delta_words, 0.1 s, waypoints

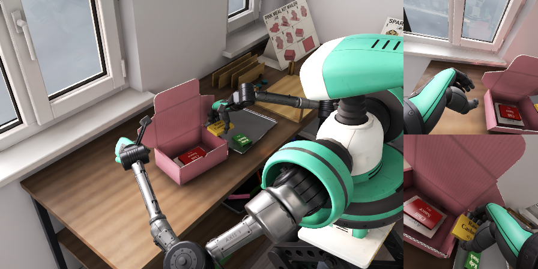R 58 883 1226, -6 100 5, -66 -8 74, 53, tips 14 9 125, 21 77 125, 3 77 125, -13 77 121, -27 73 109. L -197 788 972, 36 67 65, 87 0 -49, 26, tips 15 -27 124, 21 -67 125, 4 -67 125, -13 -68 122, -28 -70 109. Base. Camera 998, 0 60 80, 100 1 0

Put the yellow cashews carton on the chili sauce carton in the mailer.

R left 70 near 60 cw 1 close 14t501513500i500493499m500497500r500499500l500500500 L up 1 near 1 cw 1 close 1t500500500i500500500m500501499l500499500 B500501500
